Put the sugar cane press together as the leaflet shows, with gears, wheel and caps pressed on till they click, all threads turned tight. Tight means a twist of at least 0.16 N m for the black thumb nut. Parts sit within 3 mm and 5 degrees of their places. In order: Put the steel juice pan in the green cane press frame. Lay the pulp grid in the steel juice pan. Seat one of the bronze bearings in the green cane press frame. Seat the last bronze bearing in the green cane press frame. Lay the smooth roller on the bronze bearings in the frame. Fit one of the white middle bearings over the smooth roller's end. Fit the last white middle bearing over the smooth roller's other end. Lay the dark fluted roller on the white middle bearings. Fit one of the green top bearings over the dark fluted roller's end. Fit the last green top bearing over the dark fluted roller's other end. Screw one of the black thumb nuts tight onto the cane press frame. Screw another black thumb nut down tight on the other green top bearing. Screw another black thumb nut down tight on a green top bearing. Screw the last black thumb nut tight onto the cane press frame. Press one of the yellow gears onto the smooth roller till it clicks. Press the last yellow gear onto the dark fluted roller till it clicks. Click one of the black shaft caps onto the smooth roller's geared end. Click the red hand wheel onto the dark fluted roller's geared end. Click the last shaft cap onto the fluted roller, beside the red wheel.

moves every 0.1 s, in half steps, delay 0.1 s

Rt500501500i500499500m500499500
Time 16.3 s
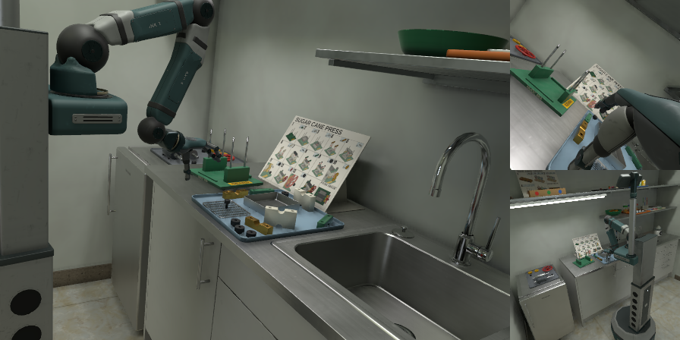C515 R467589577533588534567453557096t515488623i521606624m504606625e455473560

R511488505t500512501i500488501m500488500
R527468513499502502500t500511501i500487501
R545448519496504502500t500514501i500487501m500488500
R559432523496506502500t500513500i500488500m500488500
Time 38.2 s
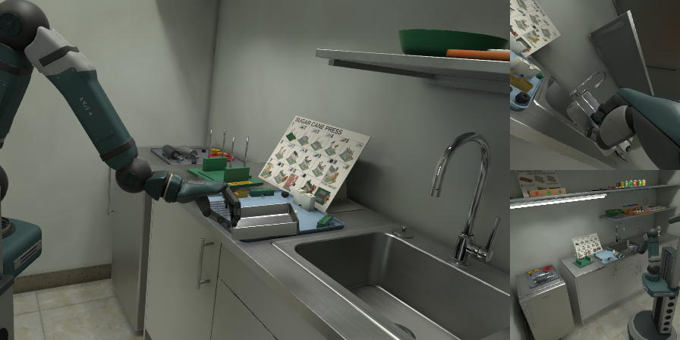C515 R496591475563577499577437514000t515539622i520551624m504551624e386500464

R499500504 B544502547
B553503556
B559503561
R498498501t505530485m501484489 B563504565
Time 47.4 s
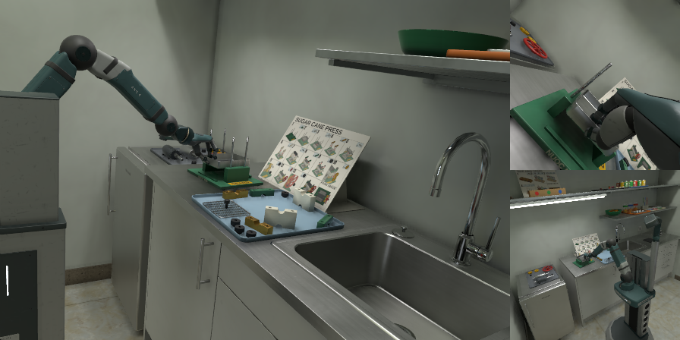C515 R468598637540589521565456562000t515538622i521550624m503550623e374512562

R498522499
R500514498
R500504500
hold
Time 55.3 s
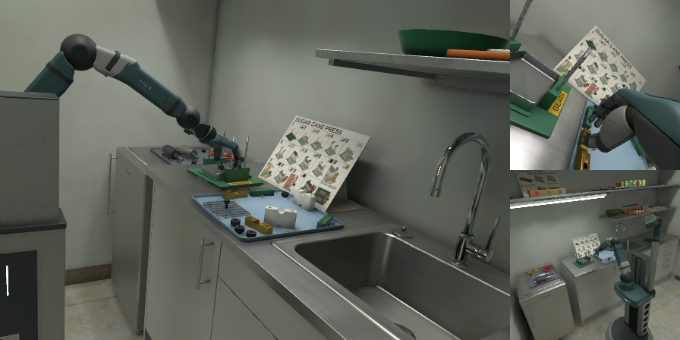C515 R490594599522597509590476537024t515527625i521566625m504566625e379511551

R534498479498506507500
R519500487
hold
hold
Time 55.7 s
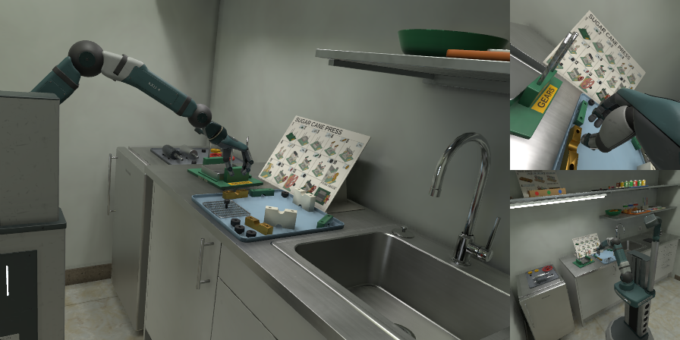C515 R496594595518598507592481533024t515527625i521566625m504566625e384514550

hold
hold
B501500499
B505500494
B513500486
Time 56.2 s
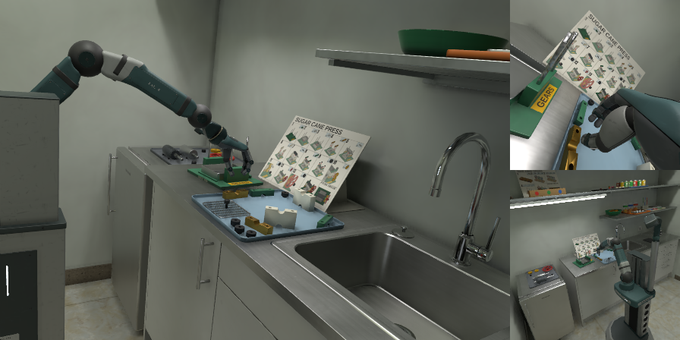C515 R496594595518598507592480533024t515527625i521566625m504566625e384514550

B523500476
B532499466
B540498456
R501500497 B548498449
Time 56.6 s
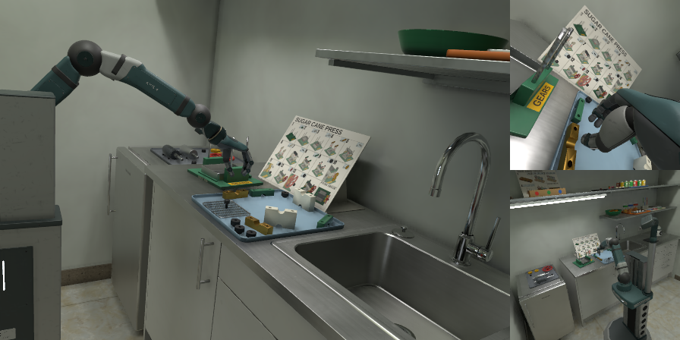C515 R496594593519598505594480527024t515527625i521566625m504566625e382514555

B555497444
B560497437
R500500500 B564496432
B567495429
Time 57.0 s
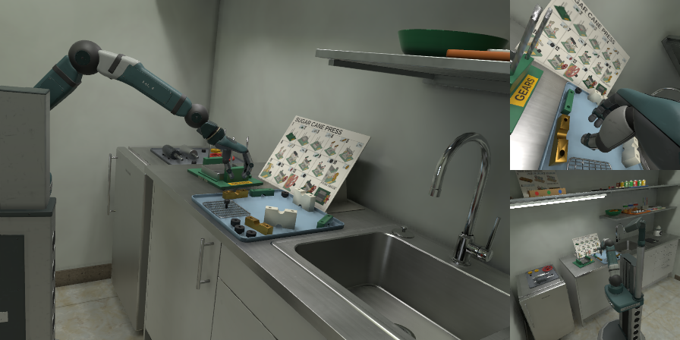C515 R496594586520598502597480511024t515527625i521566625m504566625e377515569

B570495427
B571495427
B570495427
R500500497 B568495429
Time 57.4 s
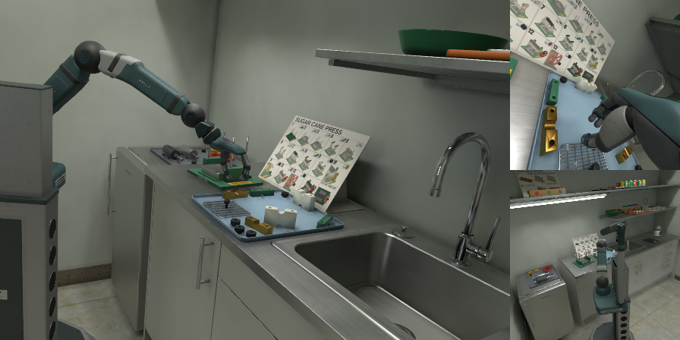C515 R495594578520598498597480490024t515527625i521566625m504566625e375515587

B565496433
B562496436
B557496441
B550497448
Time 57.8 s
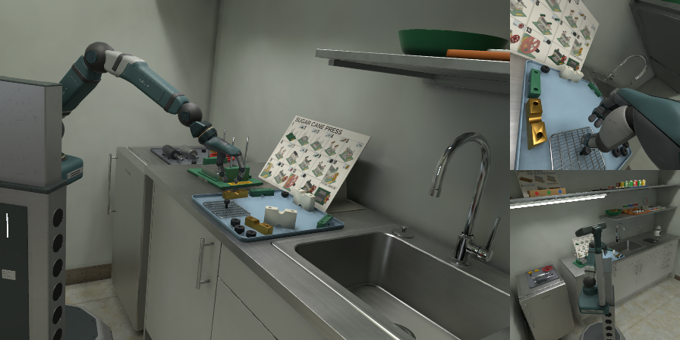C515 R491594570519598494593480470024t515527625i521566625m504566625e376514604

R501500498 B543498457
R500500500 B535498465
R500500500 B526499472
B517499483
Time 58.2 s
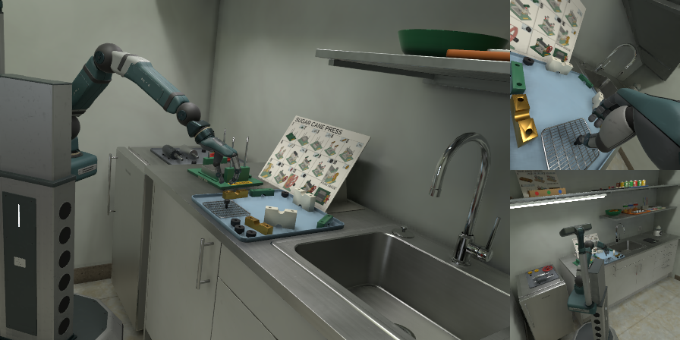C515 R489594566518598491588480457024t515527625i521566625m504566625e379514616

R500500500 B508499492
hold
hold
B500500500
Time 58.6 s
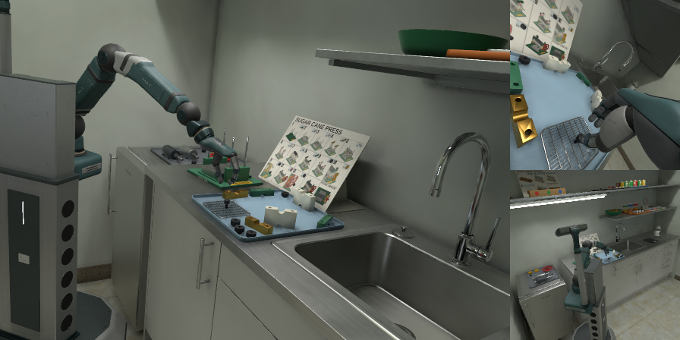C515 R488594566517598491587480455024t515527625i521566625m504566625e380514619

E486502
E459507
E426513
E401518
